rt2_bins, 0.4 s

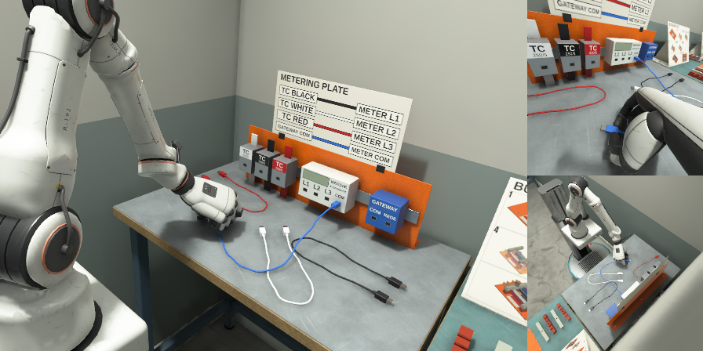R 585 127 1, 33 26 -91, 60 -80 -1, 2, tips 25 49 154, 26 82 156, 9 62 92, -14 58 82, -31 58 74. Base. Camera -101 -543 596, 72 55 -42, 63 -77 8

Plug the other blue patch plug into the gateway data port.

0 131 113 152 129 128 123 255 128 128 128 128 127 128 128 128 127 128 130 126 127 129 127 128 128 128
